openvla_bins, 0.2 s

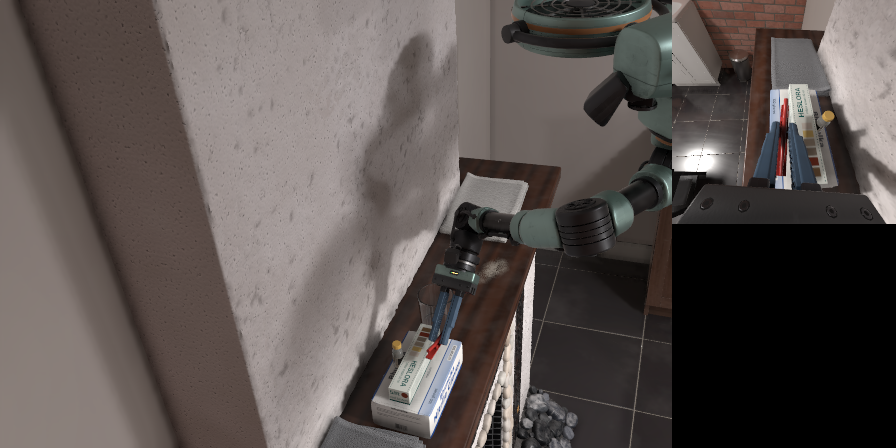R 202 221 1378, -30 95 -12, -85 -20 49, 12. Camera 1096, -12 -83 -54

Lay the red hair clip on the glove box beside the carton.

128 151 121 126 114 119 30
